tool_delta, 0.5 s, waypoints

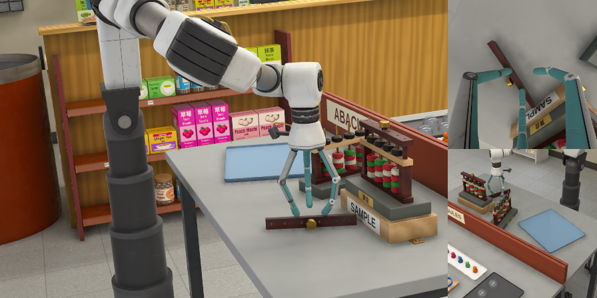R 147 583 1496, 0 100 0, 89 0 45, 56, tips 0 -34 200, 29 18 199, -30 17 199. Base. Camera 1468, -2 28 96, 100 8 0

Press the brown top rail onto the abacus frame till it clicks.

R518511503500500500501t500500500i500500500m501501500 B500500500
